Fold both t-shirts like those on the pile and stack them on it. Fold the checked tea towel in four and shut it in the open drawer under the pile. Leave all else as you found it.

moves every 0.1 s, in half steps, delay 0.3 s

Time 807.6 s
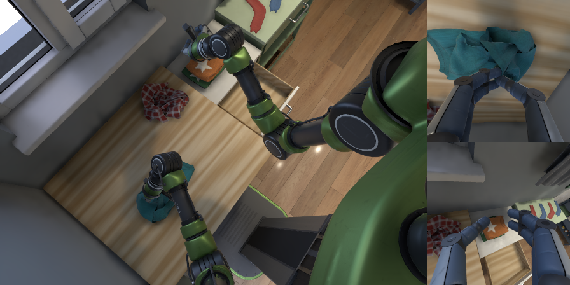C574 R488694397480560577576459551030t500476646i512523647m488523647e561697306 L451758272488599498443491419000t500503641i512496644m488496644e503700209

R497532469469524510500
R495532465469522510500
R495532465468522509500
R496532463468524509500
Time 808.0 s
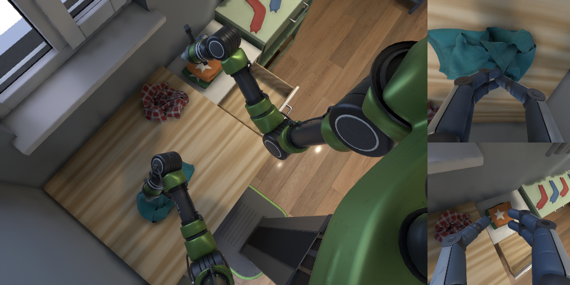C574 R488700393486572568584472546030t500476646i512523647m488523647e560697306 L451758272488599498443491419000t500503641i512496644m488496644e503700209

R494532461467524507500
R492532458467524507500
R490532457468522506500
R489530455468522506500
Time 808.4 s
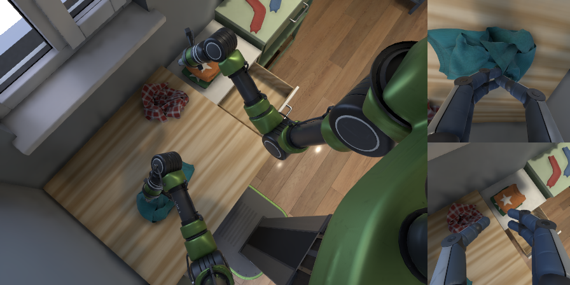C574 R487707386491584553592487536030t500476646i512523647m488523647e560697306 L451758272488599498443491419000t500503641i512496644m488496644e503700209

R489530453467524504500
R489526453469522503500
R493516467478516502500
R497508483
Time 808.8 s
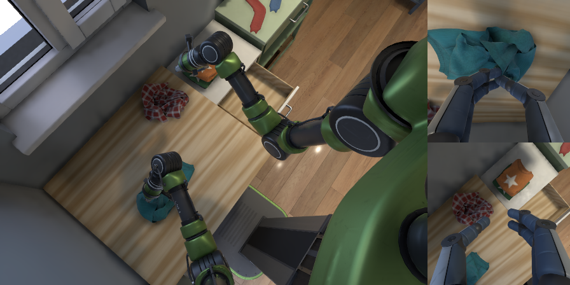C574 R485713379494593536597496525030t500476646i512523647m488523647e559697306 L451758272488599498443491419000t500503641i512496644m488496644e503700209

hold
hold
hold
L497486492502500499500
